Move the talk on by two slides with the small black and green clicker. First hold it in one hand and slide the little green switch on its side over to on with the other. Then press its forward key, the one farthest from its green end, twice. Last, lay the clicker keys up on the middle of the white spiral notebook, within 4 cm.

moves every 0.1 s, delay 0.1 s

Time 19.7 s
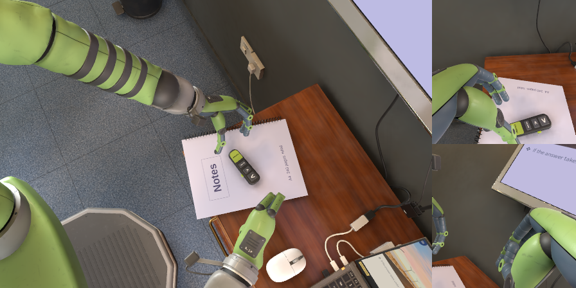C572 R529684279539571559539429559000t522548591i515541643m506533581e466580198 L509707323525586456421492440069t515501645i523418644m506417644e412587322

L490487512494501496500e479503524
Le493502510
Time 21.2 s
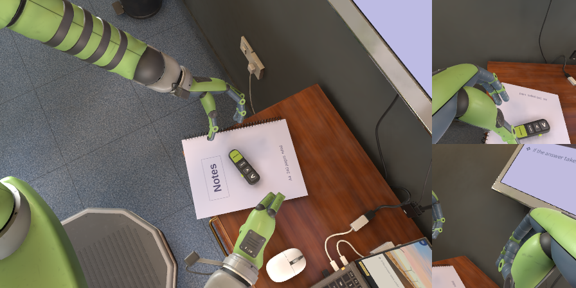C572 R529684279539571559539429559000t522548591i515541643m506533581e466580198 L506702328529580448420491441069t515501645i523418644m506417644e403587333

hold
hold
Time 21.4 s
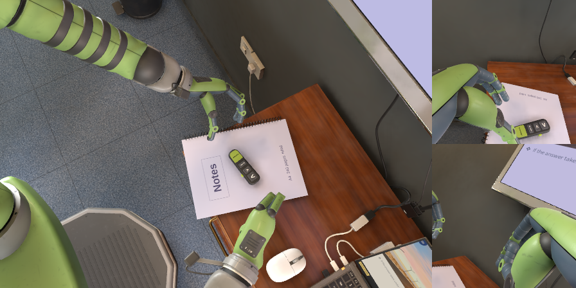C572 R529684279539571559539429559000t522548591i515541643m506533581e466580198 L506702328529580448420491441069t515501645i523418644m506417644e403587333

done
